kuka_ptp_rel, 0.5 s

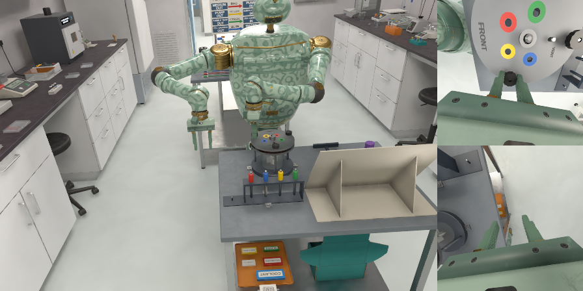R joints 80 69 -79 111 102 -93 71, 481 -348 146, 20 0 -98, 0 -100 0, 50. L joints 73 -14 -68 74 110 -138 -153, 429 -125 159, 0 1 -100, 97 -22 0, 25. Torso joints 310. Base. Camera 1685 -284 821, -87 0 -49, 4 100 -7

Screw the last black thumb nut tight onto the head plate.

R: PTP_REL {A1 0.00, A2 -0.04, A3 0.00, A4 -0.06, A5 0.00, A6 -0.01, A7 -0.01}
L: PTP_REL {A1 0.65, A2 0.29, A3 -0.68, A4 -0.32, A5 0.70, A6 1.11, A7 4.74}
L: GRIP(37.9)
